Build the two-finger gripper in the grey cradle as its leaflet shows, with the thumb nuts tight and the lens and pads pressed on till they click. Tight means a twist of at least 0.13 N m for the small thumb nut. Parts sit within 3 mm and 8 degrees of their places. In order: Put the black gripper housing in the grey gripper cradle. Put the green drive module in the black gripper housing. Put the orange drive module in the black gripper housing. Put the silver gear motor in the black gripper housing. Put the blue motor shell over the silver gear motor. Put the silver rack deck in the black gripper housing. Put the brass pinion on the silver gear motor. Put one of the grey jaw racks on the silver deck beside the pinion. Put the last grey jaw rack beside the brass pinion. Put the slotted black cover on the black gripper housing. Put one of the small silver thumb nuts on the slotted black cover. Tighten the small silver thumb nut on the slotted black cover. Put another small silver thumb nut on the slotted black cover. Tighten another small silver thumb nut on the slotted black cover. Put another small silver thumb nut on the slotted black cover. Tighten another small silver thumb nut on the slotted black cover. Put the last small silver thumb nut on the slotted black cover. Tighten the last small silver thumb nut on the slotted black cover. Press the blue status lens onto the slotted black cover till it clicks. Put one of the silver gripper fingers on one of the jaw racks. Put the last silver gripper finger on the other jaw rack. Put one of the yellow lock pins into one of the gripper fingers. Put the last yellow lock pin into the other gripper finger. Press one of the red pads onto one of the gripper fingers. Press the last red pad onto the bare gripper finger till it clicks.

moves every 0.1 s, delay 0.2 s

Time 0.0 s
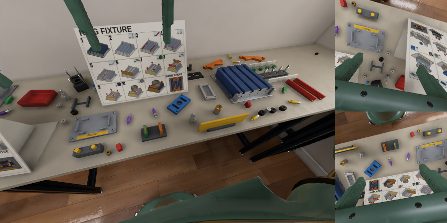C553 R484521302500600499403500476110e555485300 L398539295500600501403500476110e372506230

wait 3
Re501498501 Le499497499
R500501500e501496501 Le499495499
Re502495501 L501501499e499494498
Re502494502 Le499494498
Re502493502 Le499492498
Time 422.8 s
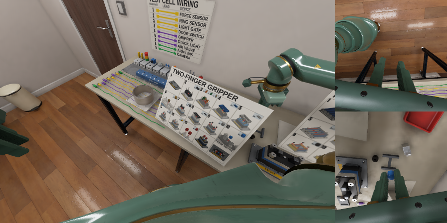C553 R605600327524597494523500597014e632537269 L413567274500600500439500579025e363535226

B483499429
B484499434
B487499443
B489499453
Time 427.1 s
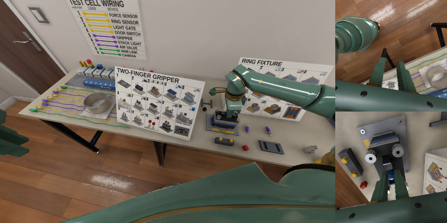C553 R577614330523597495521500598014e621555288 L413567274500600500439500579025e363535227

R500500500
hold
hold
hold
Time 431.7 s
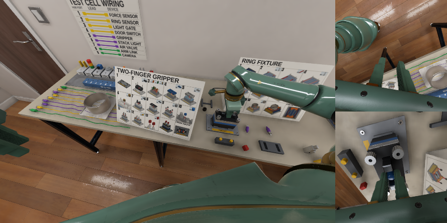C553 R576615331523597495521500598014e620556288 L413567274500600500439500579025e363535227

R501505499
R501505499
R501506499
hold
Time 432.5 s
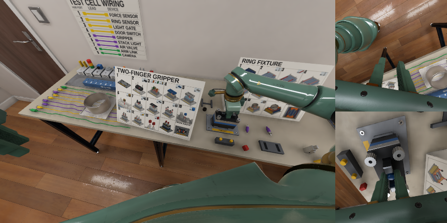C553 R576616330523597495521500598014e620556288 L413567274500600500439500579025e363535226

hold
hold
R502500499500500500514
R502500499500500500510
hold
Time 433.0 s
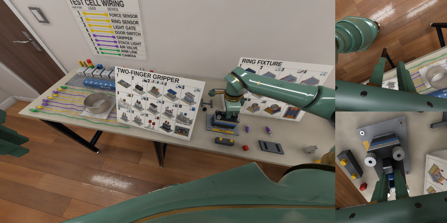C553 R576616330523597495521500598014e620556288 L413567274500600500439500579025e363535226

hold
R497492500
R494479501
R495477501
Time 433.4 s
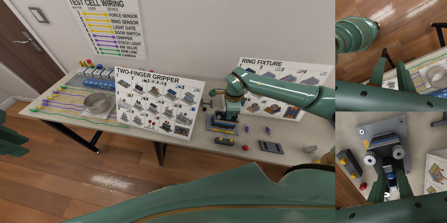C553 R577616330523597495521500598024e621556288 L413567274500600500439500579025e363535226

R497488500
hold
R500500500
hold
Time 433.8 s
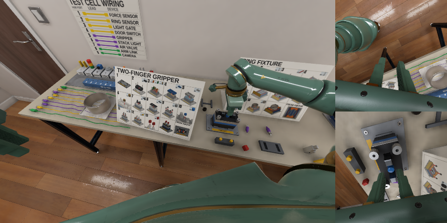C553 R575609331523597495521500598024e620553289 L413567274500600500439500579025e363535227

hold
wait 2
R499500500
hold
hold
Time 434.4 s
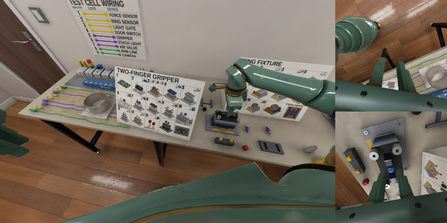C553 R575609331523597495521500598024e620553290 L413567274500600500439500579025e363535226

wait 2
Re501490502
Re502483503
R500499499e501483503
Re501486502
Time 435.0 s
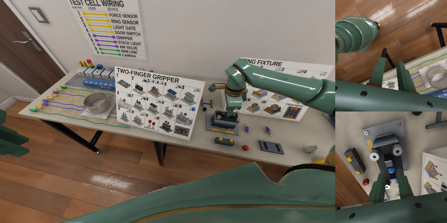C553 R574609331523597495521500598024e620552290 L413567274500600500439500579025e363535226

Re501485502
Re500485503
Re499486503
Re499485503
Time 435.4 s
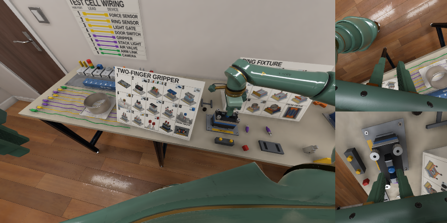C553 R574609331524597495520500598024e620545292 L413567274500600500439500579025e363535226

R500500499e499483503
Re499487502
hold
hold
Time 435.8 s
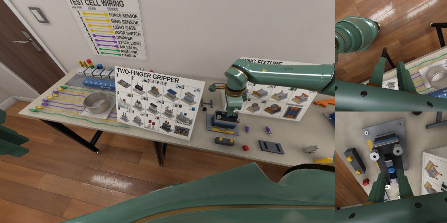C553 R575609331524597495520500598024e620538293 L413566274500600500439500579025e363535226

hold
hold
R497493504502506502504
R495487508504512504500
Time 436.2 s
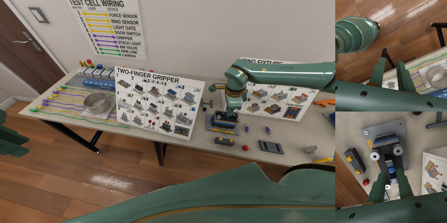C553 R575609331524597495520500598024e619537293 L413567274500600500439500579025e363535226

R493489512505514505500
R492496515506516505500
R491499518506517505500
R490500518505517506500
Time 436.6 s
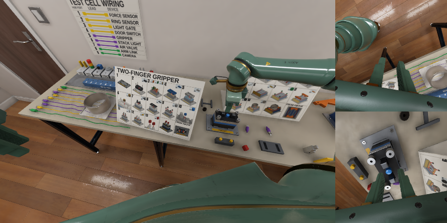C553 R572605335517598498537496593028e620536293 L413567274500600500439500579025e363535227

R490500518505516506500
R490500517506516506505
R490499518506517506500
R490500518506517505500
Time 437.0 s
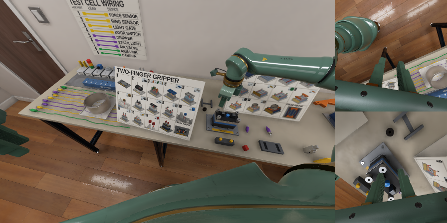C553 R568605343509600502560493580028e618538295 L413567274500600500439500579025e363535226

R491500518506516505500
R491499518506516506500
R490499518505517506500
R490499518505517506500
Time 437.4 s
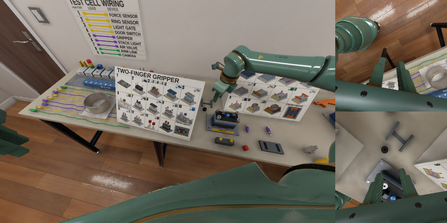C553 R564605351502600509579493561033e616540297 L413567274500600500439500579025e363535226

R491499518506516506500e495501505
R491500518506516505504
R491499518506516505500
R490499521506515505500
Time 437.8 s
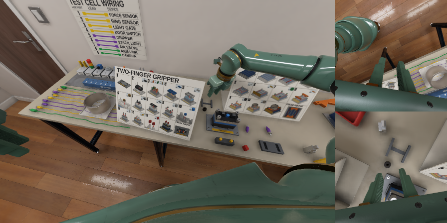C553 R559605359497599517592497538033e614541300 L413567274500600500439500579025e363535226

R485500531504510504497
R480503541
R481515538
R485527529
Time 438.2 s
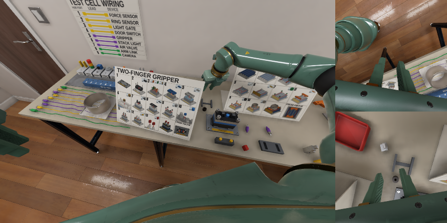C553 R554605371494597524598501520034e608543304 L413567274500600500439500579025e363535227

R493530515
R498527504
R501515499
R501505499
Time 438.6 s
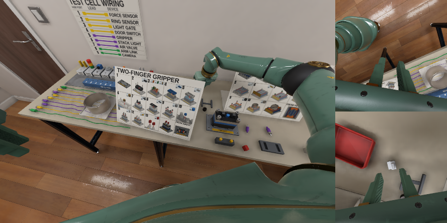C553 R548617381494597523598501520034e596548312 L413567274500600500439500579025e363535226

hold
hold
R500508502500500499500
R499516504
